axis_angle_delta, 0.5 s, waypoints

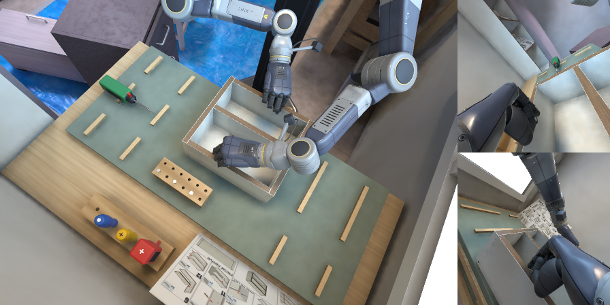R 425 79 146, 36 12 -93, 88 29 37, 0, tips 21 44 80, 18 47 124, 6 44 75, -10 40 66, -22 39 60. L 621 -20 145, 6 -37 -93, -13 92 -38, 0, tips 21 -44 80, 18 -47 124, 6 -43 74, -10 -40 66, -23 -39 60. Base. Camera 873 43 840, -35 -7 -93, -36 93 7

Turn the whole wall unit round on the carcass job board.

right position: -2.8 -0.7 -1.3; thumb: 0.0 0.0 0.0; index: 0.0 0.1 0.1; middle: 0.0 0.0 0.0; ring: 0.0 0.0 0.0; little: 0.0 0.0 0.0
left position: 1.4 1.0 -1.3; rotation: 0.49 -0.78 0.39 0.1; thumb: 0.0 0.0 0.0; index: 0.0 0.0 0.0; middle: 0.0 0.0 0.0; ring: 0.0 0.0 0.1; little: 0.0 0.0 0.0
base: 0.0 0.0 0.0
